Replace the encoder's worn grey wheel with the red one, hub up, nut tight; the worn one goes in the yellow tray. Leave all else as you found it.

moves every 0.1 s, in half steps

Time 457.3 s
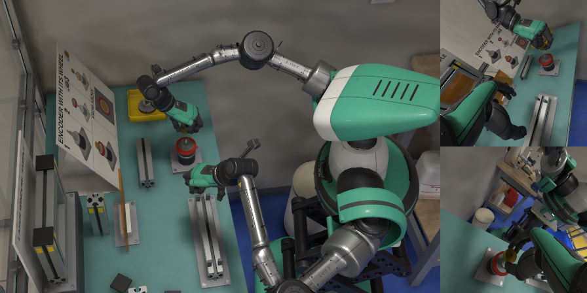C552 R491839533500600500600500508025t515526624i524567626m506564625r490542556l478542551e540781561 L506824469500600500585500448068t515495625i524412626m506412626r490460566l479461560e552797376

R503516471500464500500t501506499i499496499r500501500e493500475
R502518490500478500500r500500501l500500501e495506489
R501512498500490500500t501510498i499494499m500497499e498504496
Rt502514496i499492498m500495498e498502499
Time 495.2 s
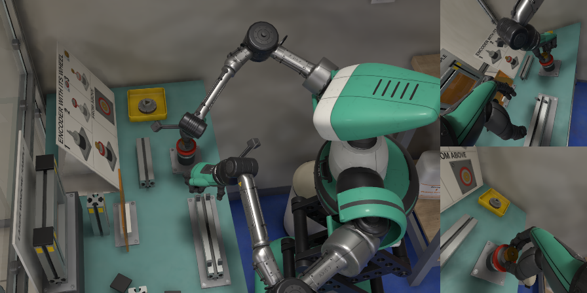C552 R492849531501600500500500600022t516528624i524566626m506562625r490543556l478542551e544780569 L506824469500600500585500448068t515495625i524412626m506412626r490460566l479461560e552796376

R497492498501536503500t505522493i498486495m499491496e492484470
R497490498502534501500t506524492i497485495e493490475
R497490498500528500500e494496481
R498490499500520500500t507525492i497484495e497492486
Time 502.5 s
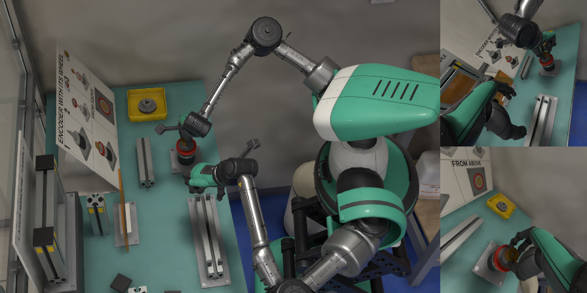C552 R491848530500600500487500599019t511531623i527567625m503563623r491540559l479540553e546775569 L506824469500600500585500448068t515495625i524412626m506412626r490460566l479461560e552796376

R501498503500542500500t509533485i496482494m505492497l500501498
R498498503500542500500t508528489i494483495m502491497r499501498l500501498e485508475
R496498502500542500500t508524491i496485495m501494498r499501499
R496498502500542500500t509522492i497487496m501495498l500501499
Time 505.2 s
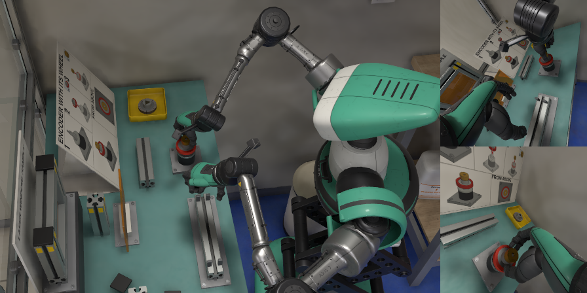C552 R491848531500600500444500583038t515521624i524574625m506574625r490540564l479539559e551772576 L506824469500600500585500448068t515495625i524412626m506412626r490460566l479461560e552796376

Rt500509500i500490500m500491500
R502500501t501508499i500496499m500497499
Rt500499500i500499500m500499500
Rt501508498i499494499m500496499
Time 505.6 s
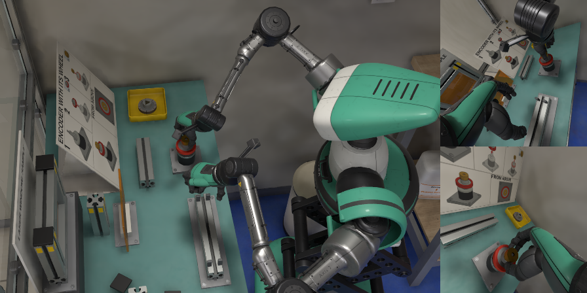C552 R491848531500600500444500583028t515526624i524568625m506568625r490540566l479539560e551772576 L506824469500600500585500448068t515495625i524412626m506412626r490460566l479461560e552796376

Rt503530489i498482495m499485495r500500498l500500498
Rt506548475i496473490m499476489r500500497
Rt508552469i496471487m499476487l501500497
Rt507545475i497474489m499480490r500500497
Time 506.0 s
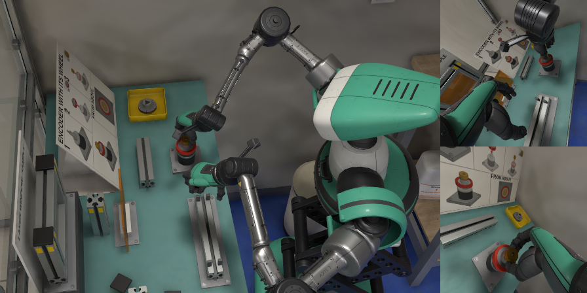C552 R491848531500600500444500583022t514528623i522567625m507564624r490540563l479539558e551772576 L506824469500600500585500448068t515495625i524412626m506412626r490460566l479461560e552796376

Rt507542479i498476491m499483492r500500497l501501497
R499498502500506500500t507542478i497475490r500500497
R497498501500518500500r500500497l500500498
R498498499500532500500t507535484i498479492m501488495r500501497l500500498
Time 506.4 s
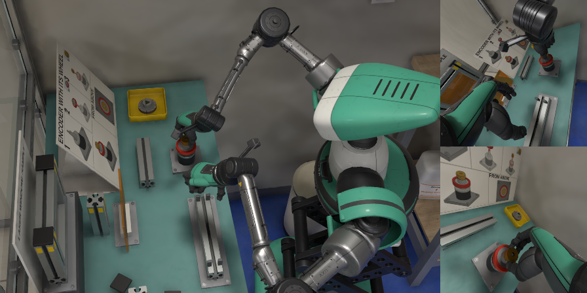C552 R491848531500600500449500586021t512529623i523566625m504563623r491540559l479540554e551772575 L506824469500600500585500448068t515495625i524412626m506412626r490460566l479461560e552796376

R500498500500538500500l500500498
R500498500500538500500t509533486i497481493l500501498
R500498500500538500500t510530488i496482494m500488495r499501499e484504474
R500498500500538500500t512528489i496484494m500488495r499501499l500501499
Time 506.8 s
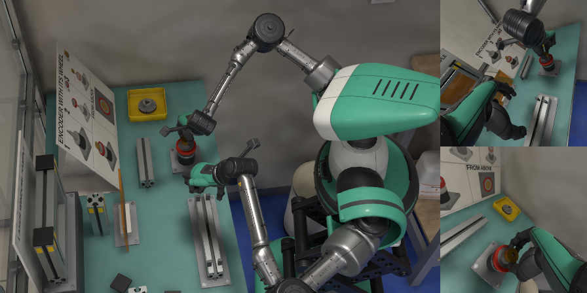C552 R491848531500600500470500595021t508529623i525565625m506565624r491541557l479540552e547773570 L506824469500600500585500448068t515495625i524412626m506412626r490460566l479461560e552796376

R500498500500538500500t514527490i496485495m500489495l500501499
R500498500500538500500t515526491m500489496r500501499
R501498498500538500500t516528490i496484495
R503498499500538500500t517530489m499487495r500501499e487504476
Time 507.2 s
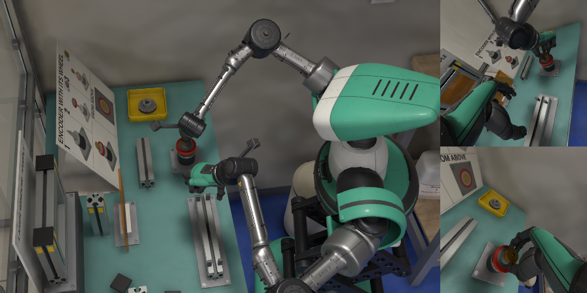C552 R491848531500600500500500600022t510528623i524566625m506565624r490542556l478541551e544775566 L506824469500600500585500448068t515495625i524412626m506412626r490460566l479461560e552796376

R500500500499538502500t515531487i497482493
R496500499499536502500i497481493
R496500499500528500500t514529488m500492496
R496498499500518500500t516531487i497480493m500491496
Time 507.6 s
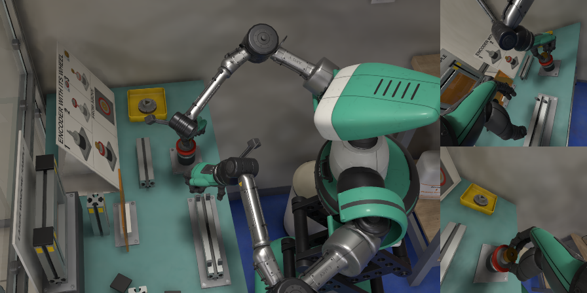C552 R492848531500600500524500597020t509530623i524566625m505563624r490543556l478541551e542776562 L506824469500600500585500448068t515495625i524412626m506412626r490460566l479461560e552796376

Rm500490496
Rt518531486i496479492
hold
Rt519530488
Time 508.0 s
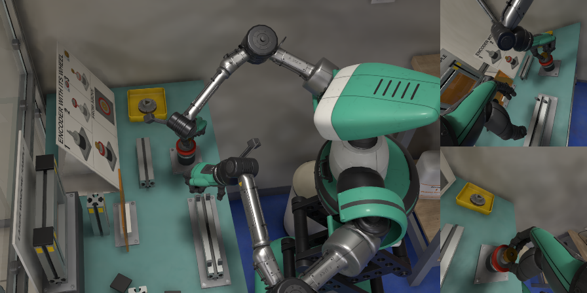C552 R492848531500600501527499596019t509530623i524567625m505562624r490543556l478541551e542777562 L506824469500600500585500448068t515495625i524412626m506412626r490460566l479461560e552796376

Rt513520494i497486496m500494498
R491500503499498502500t501505499i501496499m500501500
R491500503499492502500t497499500i502500500m500504501
R491500503499482502500t498498500i501501500m500505501
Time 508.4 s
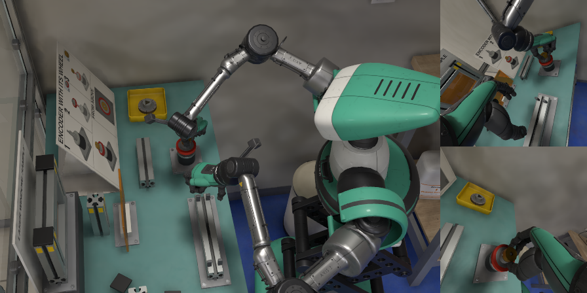C552 R492848530500600500525500597021t509529623i525568626m505561623r490543556l478541551e542776562 L507824469500600500585500448068t515495625i524412626m506412626r490460566l479461560e552796376

R493500503500468500500t500498500i500501500m500504501
R496500502500442500500t501498500i500502500m500502500e519480525
R499500502500418500500t503493500i500506500m500507500r500499502l500499501
R502498501500408500500t505492501i499504500m501508501r500498506l501497503
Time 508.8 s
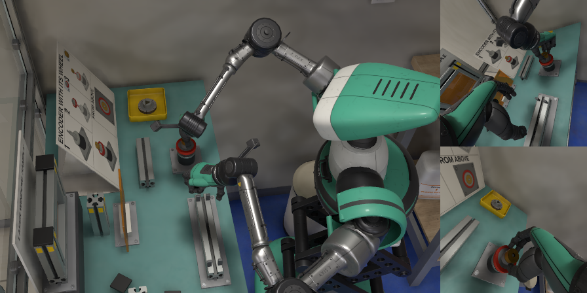C552 R491848531500600500486500599030t509524623i525571626m505568624r490542556l478541551e546773568 L506824469500600500585500448068t515495625i524412626m506412626r490460566l479461560e552796376

R502500501500418500500t505494501r500499505l500498505
R502500501500444500500t504499501m501502501r500499503l500499503e527492535
R500500500500472500500r500500502l500500502
R498498499500490500500r500500502l501500502
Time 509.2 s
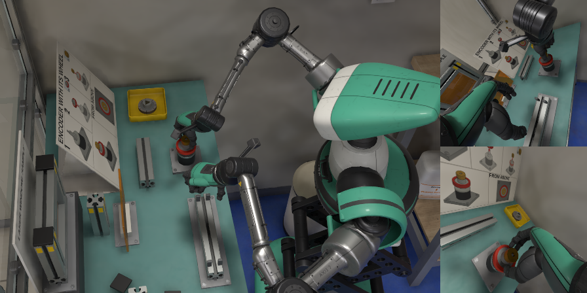C552 R491848531500600500447500585039t514519624i524573626m506574625r490541561l478539555e551772576 L506824469500600500585500448068t515495625i524412626m506412626r490460566l479461560e552796376

Rr500500502
Rr500500502l501500502
Rr500500502l500500502
Rt500505500i500495500m500496500r500500503l500500502
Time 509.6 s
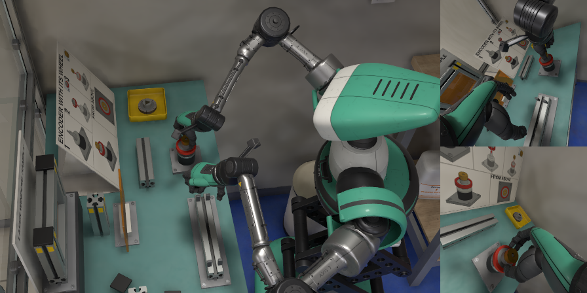C552 R491848531500600500445500583038t515520625i524573626m506573625r490541565l479539558e551772576 L506824469500600500585500448068t515495625i524412626m506412626r490460566l479461560e552796376

Rt500506500i500494500m500490500
R503498499i500494500m500495500
Rt500501500i500494500m500494500
Rt501512497i499494498m500494497r500500499
Rt503528490i498486495m499486494r500500497l500501498
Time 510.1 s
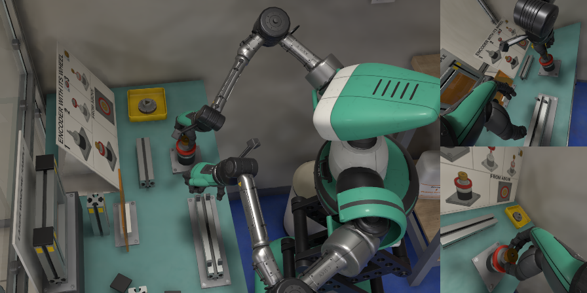C552 R491848531500600500445500583027t515525625i524567626m506566626r490541566l479539559e551772576 L506824469500600500585500448068t515495625i524412626m506412626r490460566l479461560e552796376

Rt505541481i497480492m499481490l501500497
Rr500500497l501501497
Ri497478492m500481491r500500497l501501498
Rt505542479i496476491m500480491r500500497l500500498
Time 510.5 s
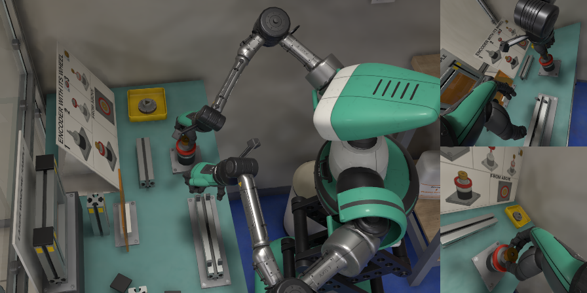C552 R492848531500600500445500583022t515528624i525567625m506564624r490541563l479540556e551772576 L506824469500600500585500448068t515495625i524412626m506412626r490460566l479461560e552796376

R498498499500504500500r500500497l500500498
R497498498499514502500t504539482i496478492m498482492r500500497l500500498
R497498498499526502500t503532487i497482494m497486494l500501498
R497498498500532500500t503524492i497487496m498489496r500501497l500501498
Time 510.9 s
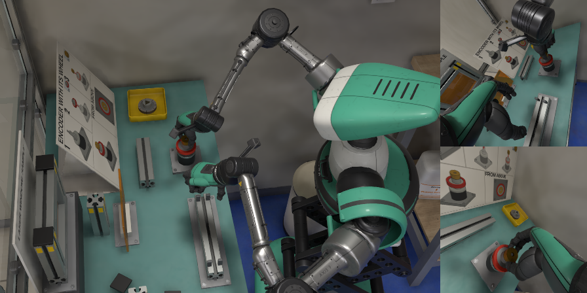C552 R492848531500600500454500589021t513528624i525566625m506563625r490541559l479540553e550772574 L506824469500600500585500448068t515495625i524412626m506412626r490460566l479461560e552796376

R498498499500534500500t505520494i497489497m500492497l500501498
R500498500500534500500t507517495i497490497m501493497l500501498
R501498498500534500500t509520494i498489497m500491496r499501499e485502475
R501498498500534500500t510525492i497487496m500489495
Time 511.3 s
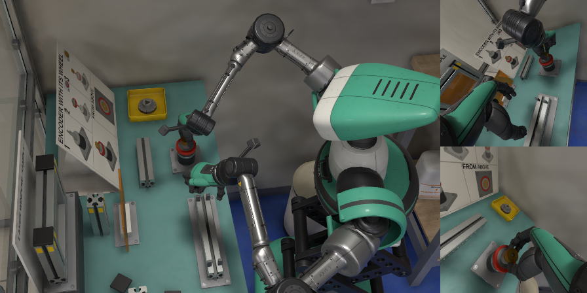C552 R491848531500600500476500597022t509528624i525566625m506564625r490542557l478542551e547773570 L506824469500600500585500448068t515495625i524412626m506412626r490460566l479461560e552796376

R501498498500534500500t512530489i497484495m499486494r499501499
R501498498500534500500t514532487i496483494m500485493r500501499
R498498499500534500500i497482494m500486494
R494498498500534500500t514529488m500490496
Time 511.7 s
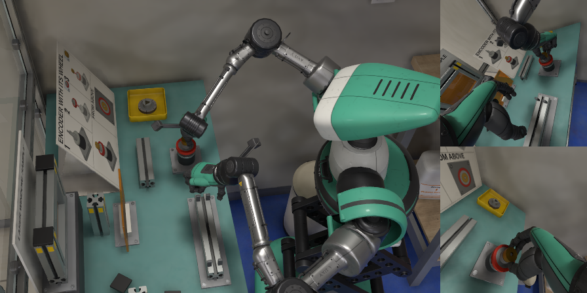C552 R492848531500600500497500600018t509530623i524566625m506561623r490543556l478542551e544775566 L506824469500600500585500448068t515495625i524412626m506412626r490460566l479461560e552796376

R494498498500532500500t515528489
R494498498499526502500t516526490m499491496e495500487
R494498498499516502500t518523491i496485495m499492497
R493498500499508502500t519521493i496486496m500494498
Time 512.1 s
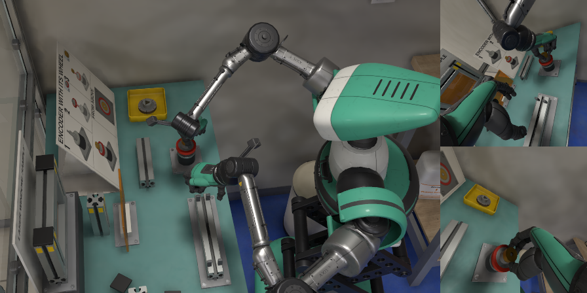C552 R492848531500600500518500598018t508531623i525566625m506561624r490543556l478542551e543776563 L506824469500600500585500448068t515495625i524412626m506412626r490460566l479461560e552796376

R494498501500504500500t518519494i496487496m500495498
Rt516519494
Rt514519494
R494498501t509513497i499490498m500496499
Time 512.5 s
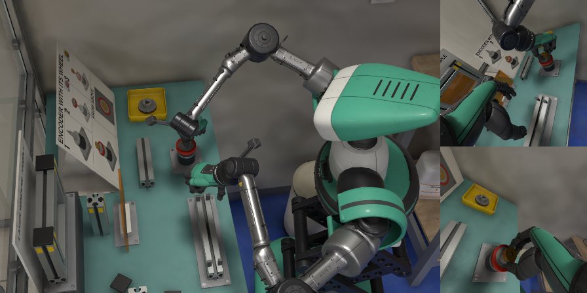C552 R492848531500600500519500598021t513529624i523567626m506562624r490543556l478542551e543776563 L507824469500600500585500448068t515495625i524412626m506412626r490460566l479461560e552796376

Rt501503500i501498500m500499500
Rt499500500i501501500m500501500
Rt500499500i500501500m500502500
R494498501t501499500i500502500m500502500
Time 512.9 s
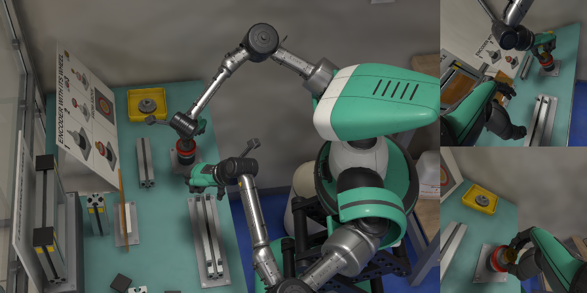C552 R492848531500600500520500598025t510527624i524569626m506564625r490543556l478542551e543776563 L506824469500600500585500448068t515495625i524412626m506412626r490460566l479461560e552796376

Rt501498500i500502500m500502500
Rt502493500i500506500m500507500r500499502l500499501
R500500500t504487500i500510500m500514500r500498506l501498505
Rt504484500i500514499m501518500r500498506l500499504
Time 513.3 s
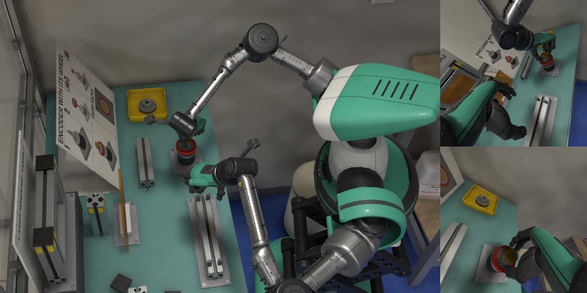C552 R491848531500600500520500598045t513517624i524578626m506576625r490541560l478540554e543776563 L506824469500600500585500448068t515495625i524412626m506412626r490460566l479461560e552796376

Rt502485500i500515499m501516500r500498504l501498504
Rt501491500i500509499r500500504l500499504
Ri500503500m500504500l501499504
Rr500500502
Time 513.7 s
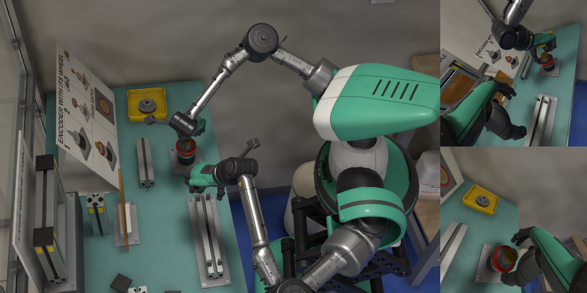C552 R491848531500600500520500598068t515505624i524588625m506588625r490540565l479539559e543776563 L506824469500600500585500448068t515495625i524412626m506412626r490460566l479461560e552796376

Rr500500502
hold
R500496500
R500490500500498500500
R500478500500494500500
R502462501500490500500
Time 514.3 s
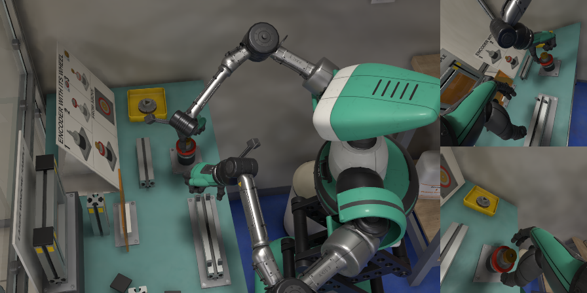C552 R491846531500600500518500598068t515505624i524588625m506588625r490540566l479539559e543775563 L506824469500600500585500448068t515495625i524412626m506412626r490460566l479461560e552796376

R502442501500484500500
R500428500500480500500
R501422498500478500500e525456505
R503428499500478500500e530446499
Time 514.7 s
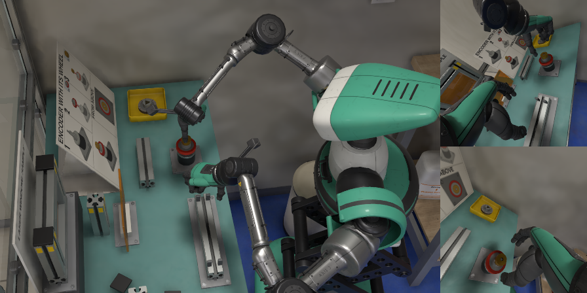C552 R491832531500600500504500600068t515505624i524588625m506588625r490540566l479539559e547768565 L506824469500600500585500448068t515495625i524412626m506412626r490460566l479461560e552796376

R503442499500482500500e526458501
R500460500500488500500e514478500
R499476502500494500500
R499486502500496500500
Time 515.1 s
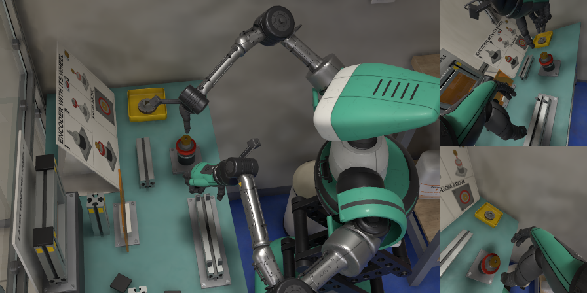C552 R491823531500600500495500600068t515505624i524588625m506588625r490540566l479539559e551762565 L506824469500600500585500448068t515495625i524412626m506412626r490460566l479461560e552796376

R500494500
hold
hold
hold
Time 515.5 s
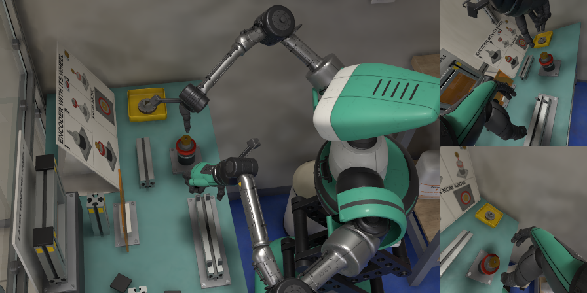C552 R491822531500600500493500600068t515505624i524588625m506588625r490540566l479539559e551762566 L506824469500600500585500448068t515495625i524412626m506412626r490460566l479461560e552796376

hold
hold
hold
hold
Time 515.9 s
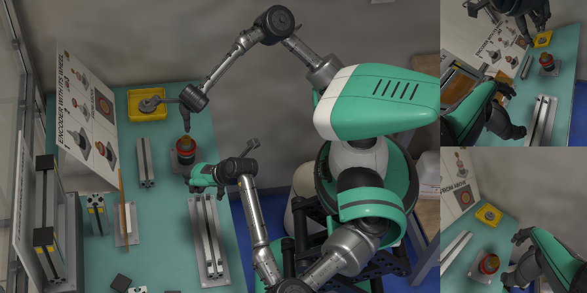C552 R491822531500600500493500600068t515505624i524588625m506588625r490540566l479539559e551762566 L506824469500600500585500448068t515495625i524412626m506412626r490460566l479461560e552796376

hold
hold
hold
hold
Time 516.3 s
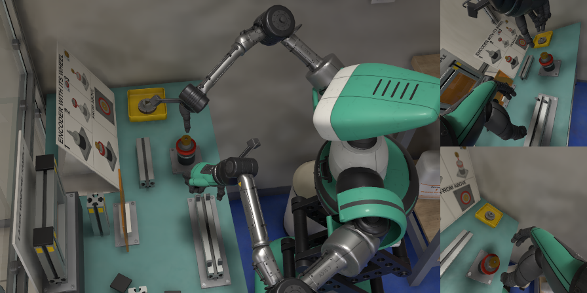C552 R491822531500600500493500600068t515505624i524588625m506588625r490540566l479539559e551762566 L506824469500600500585500448068t515495625i524412626m506412626r490460566l479461560e552796376

done
